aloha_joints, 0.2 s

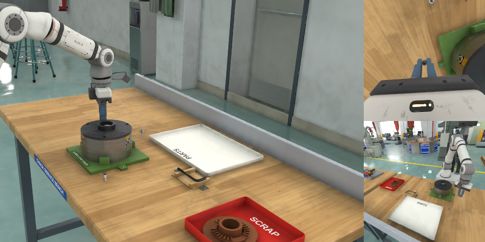R joints -25 29 89 0 62 36, 579 241 68, 1 0 -100, -19 -98 0, 12. Torso joints 347. Camera 98 -1075 580, 49 80 -35, 86 -51 4
[-0.436, 0.498, 1.557, -0.003, 1.077, 0.630, 0.11, 0.347]

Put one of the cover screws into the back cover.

[-0.407, 0.386, 1.629, -0.002, 1.125, 0.600, 0.00, 0.347]
